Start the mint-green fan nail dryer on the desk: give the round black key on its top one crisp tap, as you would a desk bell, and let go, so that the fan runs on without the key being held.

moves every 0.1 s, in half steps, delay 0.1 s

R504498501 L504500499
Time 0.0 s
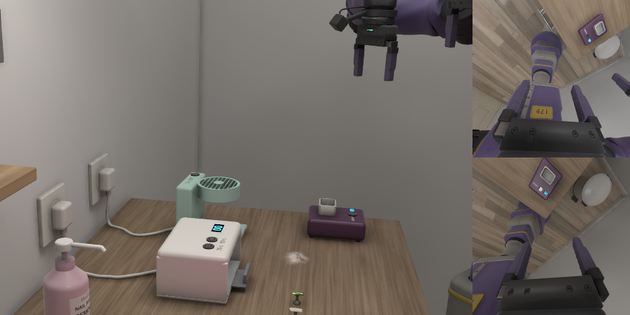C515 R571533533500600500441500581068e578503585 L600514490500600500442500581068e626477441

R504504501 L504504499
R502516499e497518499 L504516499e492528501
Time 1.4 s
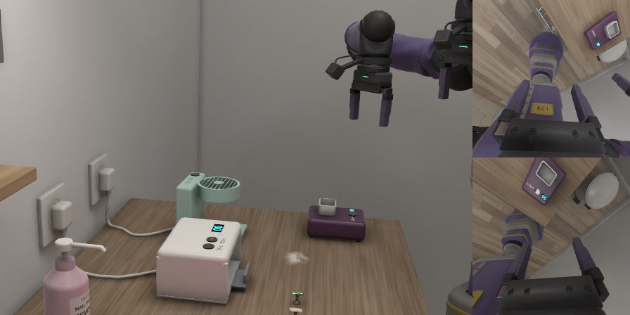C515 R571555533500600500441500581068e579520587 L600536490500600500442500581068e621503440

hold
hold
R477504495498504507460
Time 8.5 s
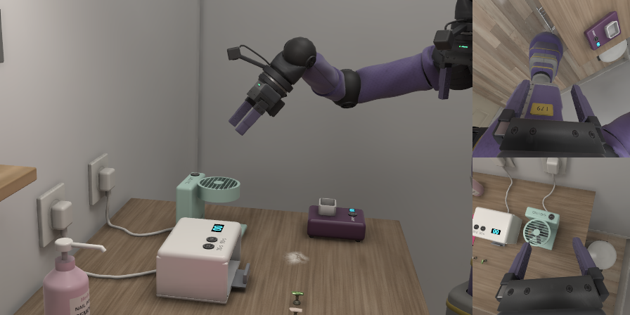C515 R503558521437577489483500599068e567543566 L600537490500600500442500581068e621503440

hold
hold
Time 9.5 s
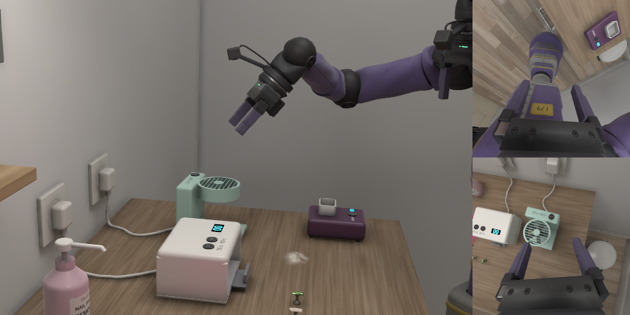C515 R503558521437577489483500599068e567543566 L600537490500600500442500581068e621503440

hold
hold
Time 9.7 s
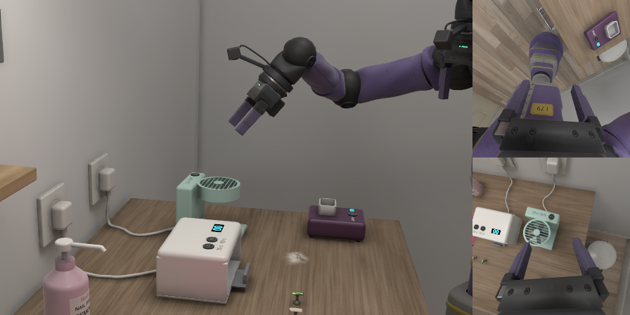C515 R503558521437577489483500599068e567543566 L600537490500600500442500581068e621503440

done
